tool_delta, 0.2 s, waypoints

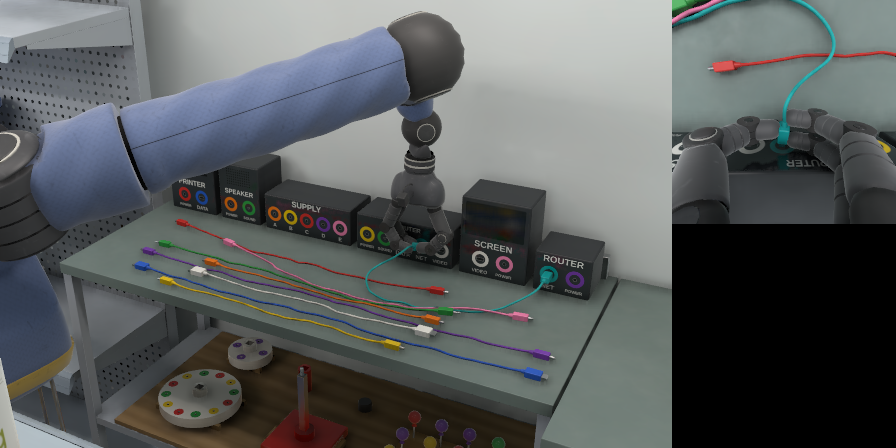R 147 783 1535, -3 100 -2, -85 -1 53, 4, tips 0 -15 157, 15 9 158, -15 14 160. Base. Camera 824, -1 42 91, 100 2 0

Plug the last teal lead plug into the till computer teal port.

R486500502500500500496t500521486i500480489m500482489 B500500500
